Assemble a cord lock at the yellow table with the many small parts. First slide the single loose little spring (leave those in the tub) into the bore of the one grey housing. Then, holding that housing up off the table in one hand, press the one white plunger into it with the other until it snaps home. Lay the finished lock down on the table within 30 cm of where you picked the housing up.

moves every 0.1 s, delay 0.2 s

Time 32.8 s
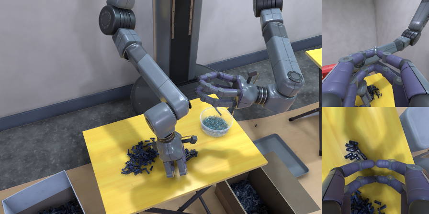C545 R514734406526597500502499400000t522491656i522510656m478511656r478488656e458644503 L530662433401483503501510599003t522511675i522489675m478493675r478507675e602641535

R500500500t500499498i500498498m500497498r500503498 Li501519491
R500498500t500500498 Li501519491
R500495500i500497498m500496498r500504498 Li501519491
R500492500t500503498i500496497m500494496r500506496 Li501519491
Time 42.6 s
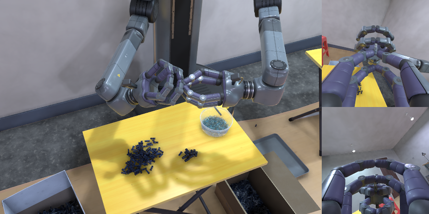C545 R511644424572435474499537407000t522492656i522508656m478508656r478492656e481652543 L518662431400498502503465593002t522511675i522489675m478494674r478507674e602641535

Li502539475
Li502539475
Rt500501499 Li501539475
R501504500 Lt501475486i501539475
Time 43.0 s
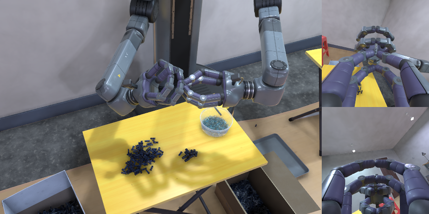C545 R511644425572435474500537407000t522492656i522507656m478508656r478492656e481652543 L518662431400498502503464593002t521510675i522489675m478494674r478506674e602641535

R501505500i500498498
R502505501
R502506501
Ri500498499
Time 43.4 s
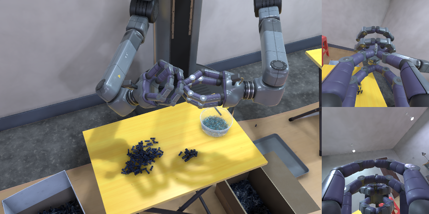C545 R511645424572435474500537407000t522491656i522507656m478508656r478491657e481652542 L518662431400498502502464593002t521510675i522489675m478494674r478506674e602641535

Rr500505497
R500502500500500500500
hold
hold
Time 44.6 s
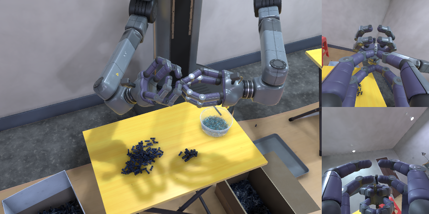C545 R510642424572436474500537407015t522483656i522517656m478515656r478485656e480652542 L517661431400498502503465594002t522510675i522489675m478494674r478506674e602641534

R500499500500500501500t500501500
R500500501499498505500i500499500 Lt500488495m500516492r500484492
R500501502498497510500t500501500
R499501502497497513500r500501500
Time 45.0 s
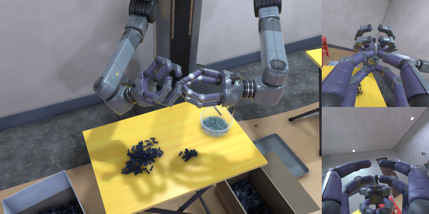C545 R510642424573436474499537407016t522482656i522518656m478516656r478483656e480652543 L517661431400498502503465594003t522512676i522489675m478493675r478507675e602641534

R500501502497496514500
R502503502498497510500
R504506503
R505507503500500501500
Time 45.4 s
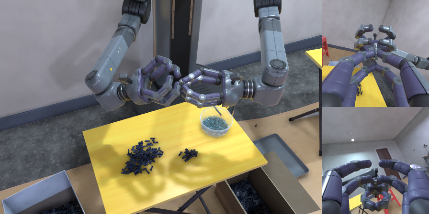C545 R510643425585450481498533406015t522483656i522517656m478516656r478484656e473652542 L517661431400498502503465594003t522512676i522489675m478493675r478507675e602641535

R505506502
hold
R501501501
hold
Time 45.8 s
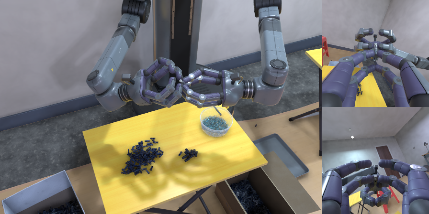C545 R512646426586452481498533406015t522483656i522517656m478516656r478484656e473652542 L517661431400498502503465594003t522512676i522489675m478493675r478507675e602641535

R500500500
Rt500504500i500496500m500496500r500504500
Rt500505500i500495500m500495500r500505500
Ri500495500m500495500r500505500
Rt500504500i500495500m500495500r500506500
Rt500503500i500495500m500500499r500501499
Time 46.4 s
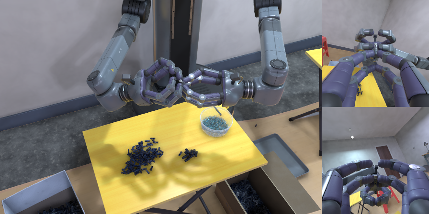C545 R512646426586452481498533406009t522486656i522514656m478513656r478486656e473652542 L517661431400498502503465594003t522512676i522489675m478493675r478507675e602641535

Rt500504500i500495500m500500499r500500499
Rt500504500i500496500
Rt500499500i500499500r500502499
Rt500500499i500498498m500497499r500504498
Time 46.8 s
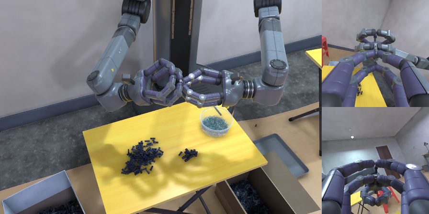C545 R512646426586452481498533406000t522491656i522509656m478512656r478488656e473652542 L517661431400498502503465594003t522512676i522489675m478493675r478507675e602641535

hold
Rt500503498i500495497m500494497r500506497
Rt500501499i500497498m500496498r500504498 Lt500490496i500514494m500512494r500488494
Ri500499499m500498499r500503498 Lt500497498i500505498m500504498r500496498
Lt500501500i500499500m500499500r500501500
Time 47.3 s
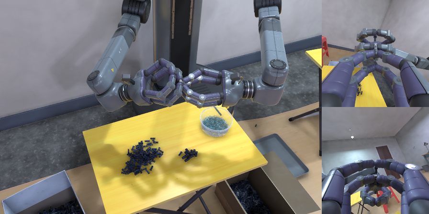C545 R512646426586452481498533406000t522491655i522507655m478512656r478489656e473652542 L517661431400498502503465594003t522512676i522489675m478493675r478507675e602641535

Lt500502500i500498500m500498500r500502500
Lt500503500i500497500m500497500r500503500
Lt500504500i500496500m500496500r500504500
Lt500508500i500493500m500491500r500509500
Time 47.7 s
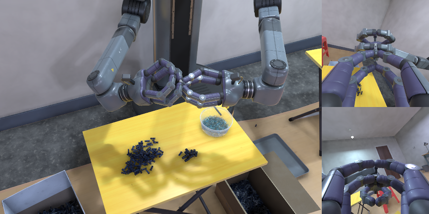C545 R512646426586452481498533406000t522491655i522507655m478512656r478489656e473652542 L517661431400498502503465594007t522513676i522487676m478491675r478509675e602641535

Rr500503499 Lt500508500i500495500m500492501r500508501
Lt500506500i500497500m500494501r500506501
Lt500504500m500497501r500503501
L501500500t500502500
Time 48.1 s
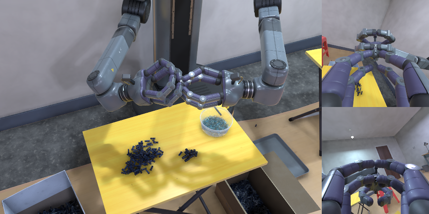C545 R512646426586452481498533406000t522491655i522507655m478511655r478489656e473652542 L517661431400498502503465594020t522520676i522481676m478484675r478516675e602641535

R498497499 L504500500t500501500
R496495498 L509500500t500498500m500499500r500501500
R494499494500500502500 L517500501t500496500
R494508491501500504500 L523500502
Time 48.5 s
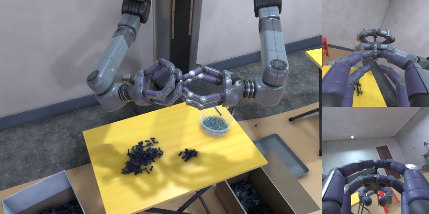C545 R512646426586452481498533406000t522491655i522507655m478511656r478489656e472652542 L518661431400498502503465594024t522524676i522481676m478481676r478519676e602641535

R495522488502500510500 L529500506
R497533486503500518500 L533500509
R497535487504500523500 L528500509
R498533488504501524500 L519500507e513500506
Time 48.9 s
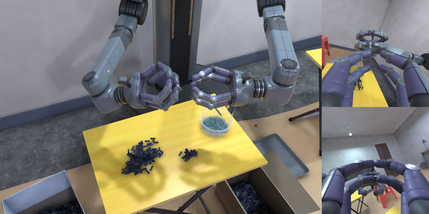C545 R509650422589459481495534406000t522491655i522507655m478511656r478489656e469651539 L528661432400498502503465594020t522520676i522481676m478481676r478520676e607641537

R499531489504501525500 L509500504
R499528489504500526500
R499526489504500526500
R500525490504500525500 L500500500
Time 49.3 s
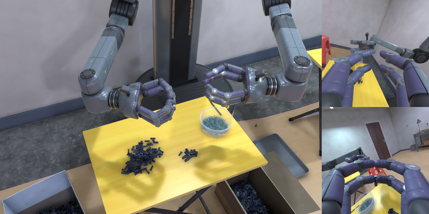C545 R509666416597493479483535408000t522491655i522507655m478511656r478489656e459650536 L537661435400498502502465594020t522520676i522481676m478481676r478520676e612642540

R501525491504500525500
R501524491504500525500
R501524491504500525500
R501524490504500526500
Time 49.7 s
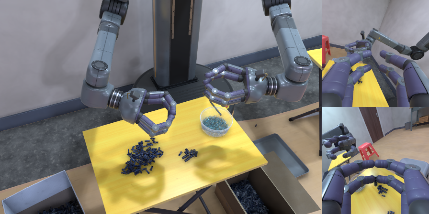C545 R509679412593530480471532410000t522491655i522507655m478511656r478489656e450647533 L537661435400498502503465594020t522520676i522481676m478481676r478520676e612642540

R501524490504500526500
R502524490504500525500
R502525490504500525500
R502526490504499525500
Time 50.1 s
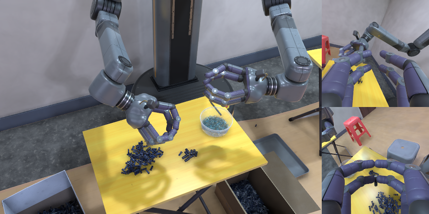C545 R508690408578560483461526411000t522491655i522507655m478511656r478489656e444644526 L537661435400498502503465594020t522520676i522481676m478481676r478520676e612642540

R502527490504499525500
R502529489504499525500
R502532488504499525500
R502535488505499525500
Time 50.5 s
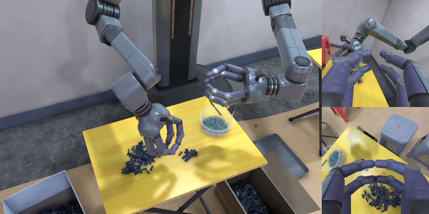C545 R508704403547588490454515412000t522491655i522507655m478511656r478489656e444642513 L536661435400498502503465594020t522520676i522481676m478481676r478520676e612642540

R503540488505499524500
R503542489504499522500
R502538494502500514500
R501530498500500505500
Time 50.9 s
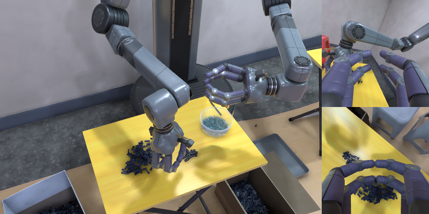C545 R508720398513599498452504412000t522491655i522507655m478511656r478489656e454640497 L536661435400498502503465594020t522520676i522481676m478481676r478520676e612642540

R500521501
R500512501
R502508501
R501506501
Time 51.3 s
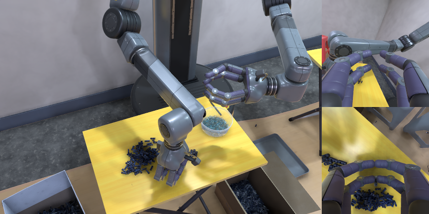C545 R507733396500600500452500412000t522491655i522507655m478511656r478489656e464640491 L536661435400498502503465594020t522520676i522481676m478481676r478520676e612642540

hold
R500501500m500498499
hold
hold
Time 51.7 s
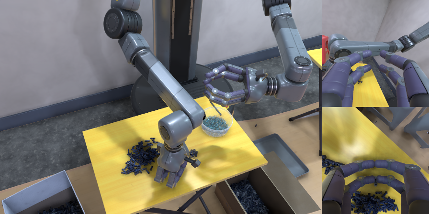C545 R508735397500600500452500412000t522491655i522507655m478511655r478490656e464640491 L537661435400498502503465594020t522520676i522481676m478481676r478520676e612642540

hold
hold
hold
Rt500498500i500501500m500500499r500500499
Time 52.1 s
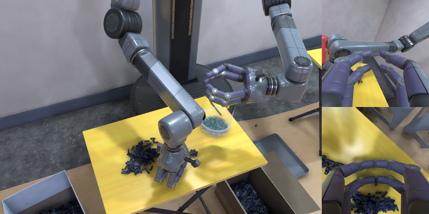C545 R508735396500600500452500412000t522491655i522507655m478511655r478490655e464640491 L537661435400498502503465594020t522520676i522481676m478481676r478520676e612642540

Rt500495500i500506500m500504500r500496500
Rt500492501i500510501m500506501r500493501
Rr500493501
Rt500495501r500494501
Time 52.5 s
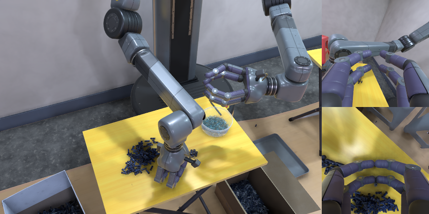C545 R508735396500600500452500412001t522489655i522509655m478512654r478489655e464640491 L537661435400498502503465594020t522520676i522481676m478481676r478520676e612642540

R500501501i500503501
Rt500498500i500502500
R500500500i500502500
R500496500m500501500
